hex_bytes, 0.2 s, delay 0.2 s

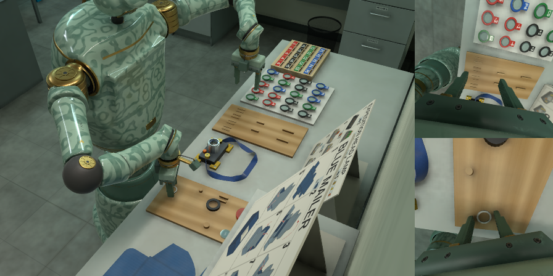R -129 1026 877, 0 100 0, -11 0 -99, 44. L 131 897 1263, 0 100 0, 86 0 -50, 68. Base. Camera 1049, -1 68 73, 100 2 0

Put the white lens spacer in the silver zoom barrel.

7FD803803800800800A84800800800800800800623800800800
